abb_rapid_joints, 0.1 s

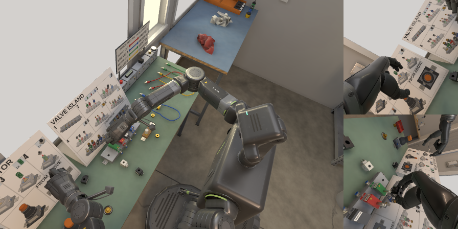R joints 88 27 -94 94 73 -39 -27, 543 20 131, 50 0 -86, -1 100 0, 19, tips 15 31 123, 24 65 125, 6 64 125, -10 43 56, -22 42 51. L joints 118 73 -124 114 34 -28 48, 554 323 218, 52 9 -85, -79 44 -43, 65, tips 15 -7 124, 23 -87 125, 7 -86 125, -10 -40 66, -22 -39 59. Torso joints 289. Base. Camera 195 440 1065, 14 -59 -79, -88 -44 17
T_ROB_R: MoveAbsJ [87.8,27.2,-94.5,94.0,72.9,-38.5,-26.9], vmax, fine, tool0;
T_ROB_R: g_MoveTo 18.8;
T_ROB_R: Set_thumb [14.5,30.7,123.4];
T_ROB_R: Set_index [23.6,64.6,124.7];
T_ROB_R: Set_middle [5.6,64.5,124.9];
T_ROB_R: Set_ring [-10.2,42.7,56.1];
T_ROB_R: Set_little [-21.8,41.9,50.7];
T_ROB_L: MoveAbsJ [117.9,72.7,-124.3,113.6,33.6,-28.1,48.4], vmax, fine, tool0;
T_ROB_L: g_MoveTo 64.6;
T_ROB_L: Set_thumb [15.3,-6.8,123.9];
T_ROB_L: Set_index [23.3,-86.6,125.4];
T_ROB_L: Set_middle [6.5,-86.2,125.1];
T_ROB_L: Set_ring [-9.9,-39.9,66.0];
T_ROB_L: Set_little [-21.6,-38.8,59.3];
Set_torso [289.0];
Set_base [0.0,0.0,0.0];

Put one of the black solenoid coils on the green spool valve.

T_ROB_R: MoveAbsJ [87.6,27.0,-94.6,93.9,72.3,-38.4,-26.5], vmax, fine, tool0;
T_ROB_R: g_MoveTo 4.3;
T_ROB_R: Set_thumb [15.9,48.2,117.5];
T_ROB_R: Set_index [22.4,55.3,121.8];
T_ROB_R: Set_middle [5.3,55.5,121.6];
T_ROB_R: Set_ring [-10.6,42.3,55.8];
T_ROB_R: Set_little [-21.4,41.9,50.6];
T_ROB_L: MoveAbsJ [118.0,72.8,-124.4,113.6,33.8,-28.1,48.2], vmax, fine, tool0;
T_ROB_L: Set_thumb [15.3,-6.7,123.9];
T_ROB_L: Set_index [24.1,-87.2,125.4];
T_ROB_L: Set_middle [6.5,-86.1,125.0];
T_ROB_L: Set_ring [-9.9,-39.8,66.0];
T_ROB_L: Set_little [-21.4,-38.7,59.3];
